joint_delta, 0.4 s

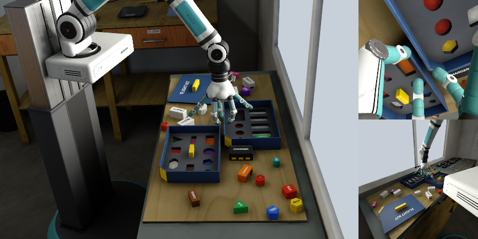R joints -4 44 101 -11 33 76, 618 18 901, 7 -10 -99, 46 -88 12, 46, tips 0 -31 146, 112 -36 130, 18 25 146, -19 26 146, -113 -37 129. Torso joints 761. Base. Camera 1053 -1244 1708, -37 77 -52, 92 39 -8

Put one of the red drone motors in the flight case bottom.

R507408684527417422501t500500500i501500499m500500500r501500500l500500500 B500500500
